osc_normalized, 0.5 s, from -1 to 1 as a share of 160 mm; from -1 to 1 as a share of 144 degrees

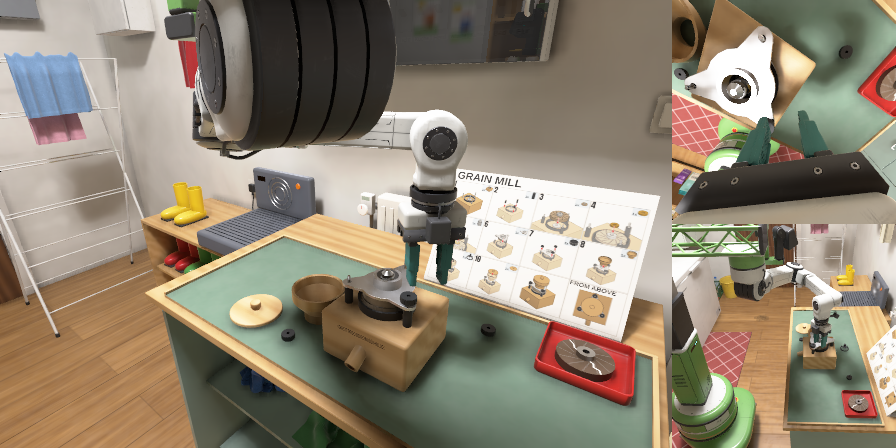R 664 21 196, 0 0 -100, 66 -75 0, 40. Camera 149 -194 516, 73 57 -38, 61 -79 -3

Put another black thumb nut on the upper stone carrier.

[0.435, -0.206, -0.235, 0.000, -0.001, 0.434, 0.15]
